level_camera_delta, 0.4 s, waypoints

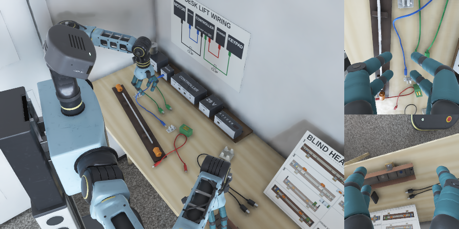R 111 949 497, 0 100 0, -37 0 93, 112, tips 19 -66 131, 19 66 131, -19 66 131, -19 -66 131. L -121 998 1121, 1 100 0, 85 -1 53, 30, tips 19 23 131, 19 -23 131, -19 -23 131, -19 23 131. Base. Camera 1142, 0 72 69, 100 0 0

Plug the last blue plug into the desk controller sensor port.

R500500500500500500500i500500500m500500500r500500500 L500500500500500500529t500520504i500480504m500480504r500520504 B500500500
